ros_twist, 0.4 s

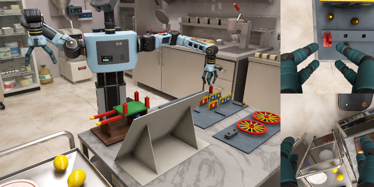R 262 -394 365, 0 0 -100, 0 100 0, 112, tips 19 -66 131, 19 66 131, -19 66 131, -19 -66 131. L 144 664 98, 0 0 -100, 38 -93 0, 30, tips 18 23 131, 19 -23 131, -19 -23 131, -19 23 131. Base. Camera 1523 -227 645, -90 25 -37, 28 96 -2

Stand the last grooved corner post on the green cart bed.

right_twist: {linear: {x: 0.000, y: 0.000, z: 0.000}, angular: {x: 0.00, y: 0.00, z: 0.00}}
right_gripper: {position: 0.112}
right_thumb: {thumb_x: 0.000, thumb_y: 0.000, thumb_z: 0.000}
right_index: {index_x: 0.000, index_y: 0.000, index_z: 0.000}
right_middle: {middle_x: 0.000, middle_y: 0.000, middle_z: 0.000}
right_ring: {ring_x: 0.000, ring_y: 0.000, ring_z: 0.000}
left_twist: {linear: {x: 0.000, y: 0.001, z: -0.057}, angular: {x: 0.00, y: 0.00, z: 0.00}}
left_gripper: {position: 0.030}
left_thumb: {thumb_x: 0.000, thumb_y: 0.000, thumb_z: 0.000}
left_index: {index_x: 0.000, index_y: 0.000, index_z: 0.000}
left_middle: {middle_x: 0.000, middle_y: 0.000, middle_z: 0.000}
left_ring: {ring_x: 0.000, ring_y: 0.000, ring_z: 0.000}
cmd_vel: {linear: {x: 0.000, y: 0.000}, angular: {z: 0.000}}
